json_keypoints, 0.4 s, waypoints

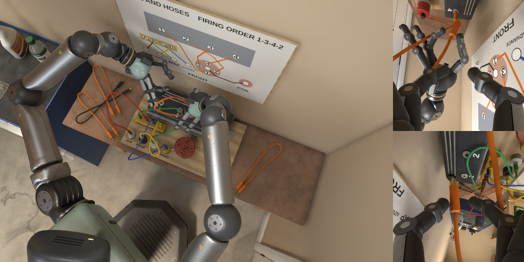R 611 218 307, -4 58 -81, -83 -47 -29, 27, tips 0 -23 145, 23 100 131, 0 22 147, -23 102 129. L 587 299 405, 39 -66 -64, 88 48 4, 25, tips 0 22 145, 23 -101 131, 0 -21 147, -23 -106 126. Base. Camera 349 -110 1309, 20 22 -96, 73 -68 0
{"right": {"points": [615.5, 148.4, 405.0, 630.1, 229.1, 314.3, 591.1, 207.2, 300.6], "thumb": [0.0, -22.7, 145.2], "index": [23.0, 100.5, 131.1], "middle": [0.0, 21.9, 146.7], "ring": [-23.0, 102.4, 129.4]}, "left": {"points": [541.2, 378.1, 481.8, 607.4, 309.3, 405.6, 567.5, 287.7, 403.9], "thumb": [0.0, 22.4, 144.6], "index": [23.0, -101.2, 130.5], "middle": [0.0, -20.7, 146.9], "ring": [-23.0, -105.5, 126.3]}, "base": [0.0, 0.0, 0.000]}

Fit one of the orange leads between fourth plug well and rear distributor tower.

{"right": {"points": [614.0, 157.4, 404.8, 630.4, 238.4, 314.8, 592.3, 216.8, 300.3], "thumb": [0.0, -22.2, 145.2], "index": [23.0, 103.3, 128.4], "middle": [0.0, 20.7, 146.7], "ring": [-23.0, 102.2, 129.4]}, "left": {"points": [541.8, 381.0, 483.3, 605.7, 310.2, 406.9, 565.0, 289.2, 406.1], "thumb": [0.0, 22.9, 144.0], "index": [23.0, -102.4, 129.4], "middle": [0.0, -20.6, 146.9], "ring": [-23.0, -114.8, 113.0]}, "base": [0.0, 0.1, 0.001]}
